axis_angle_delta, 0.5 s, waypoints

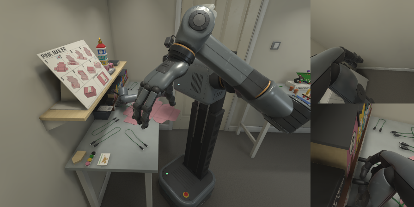R 298 -656 25, 33 -29 -90, -75 -66 -6, 6, tips 17 31 108, 25 62 109, 6 43 72, -13 40 65. L 557 240 523, 0 0 -100, -100 0 0, 96, tips 17 13 122, 29 -106 123, 6 -107 125, -18 -107 121. Base. Camera 769 509 743, -53 -68 -51, -79 61 0

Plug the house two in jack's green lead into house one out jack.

right position: -2.3 1.9 3.8; gripper: 1.0; thumb: 0.0 -0.4 0.0; index: 0.0 0.3 0.0; middle: 0.0 0.0 0.2; ring: 0.0 0.0 0.2
left position: 0.0 0.0 0.0
base: 0.0 0.0 0.0
